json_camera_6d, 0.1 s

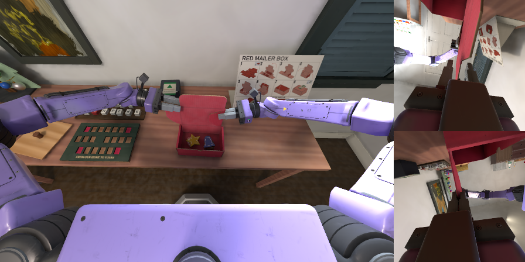R 106 -71 580, -97 12 19, 0 85 -53, 6. L -77 -107 541, 97 16 16, 5 -85 53, 30. Base. Head 0 58. Camera 1362, 0 -53 -85
{"right": {"position": [0.106, -0.071, 0.580], "rotation": [0.227, 0.519, 0.825, 0.003, 0.846, -0.533], "gripper": 0.006}, "left": {"position": [-0.077, -0.107, 0.541], "rotation": [-0.220, 0.508, 0.833, 0.054, -0.846, 0.531], "gripper": 0.030}, "base": [0.000, 0.000, 0.000], "head": [-0.001, 1.014]}

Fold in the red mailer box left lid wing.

{"right": {"position": [0.106, -0.070, 0.580], "rotation": [0.227, 0.518, 0.825, 0.003, 0.846, -0.532], "gripper": 0.000}, "left": {"position": [-0.120, -0.128, 0.545], "rotation": [-0.220, 0.505, 0.835, 0.071, -0.845, 0.530], "gripper": 0.030}, "base": [0.000, 0.000, -0.001], "head": [-0.003, 1.013]}
